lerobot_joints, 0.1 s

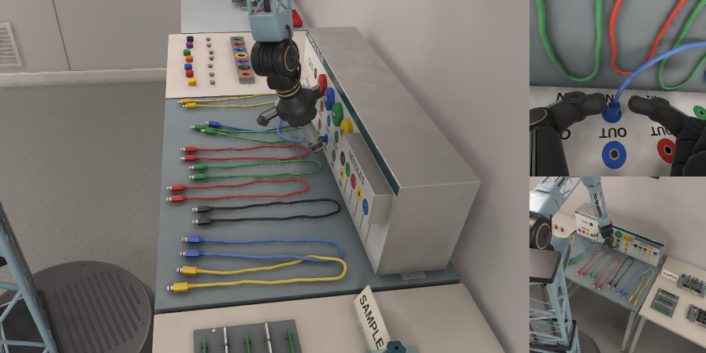R joints 12 75 -15 102 -40 -29 -44, 705 -256 900, 44 -3 -90, 29 95 11, 25, tips 0 -26 158, 30 124 157, 0 23 160, -30 124 157. Torso joints 858. Camera 34 -1026 1566, 44 65 -62, 84 -54 3
{"j1.pos": 12.4, "j2.pos": 74.6, "j3.pos": -14.8, "j4.pos": 101.5, "j5.pos": -40.1, "j6.pos": -28.9, "j7.pos": -43.7, "grip.pos": 17, "thumb_x.pos": 0.0, "thumb_y.pos": -25.7, "thumb_z.pos": 157.9, "index_x.pos": 30.3, "index_y.pos": 124.0, "index_z.pos": 157.0, "middle_x.pos": 0.0, "middle_y.pos": 22.9, "middle_z.pos": 160.1, "ring_x.pos": -30.3, "ring_y.pos": 124.2, "ring_z.pos": 156.9, "t1.pos": 857.8}

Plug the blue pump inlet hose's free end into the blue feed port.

{"j1.pos": 11.2, "j2.pos": 72.0, "j3.pos": -15.9, "j4.pos": 106.2, "j5.pos": -38.9, "j6.pos": -30.8, "j7.pos": -44.8, "grip.pos": 17, "thumb_x.pos": 0.0, "thumb_y.pos": -25.1, "thumb_z.pos": 158.0, "index_x.pos": 30.3, "index_y.pos": 124.4, "index_z.pos": 156.7, "middle_x.pos": 0.0, "middle_y.pos": 23.9, "middle_z.pos": 159.6, "ring_x.pos": -30.3, "ring_y.pos": 124.0, "ring_z.pos": 157.4, "t1.pos": 858.0}
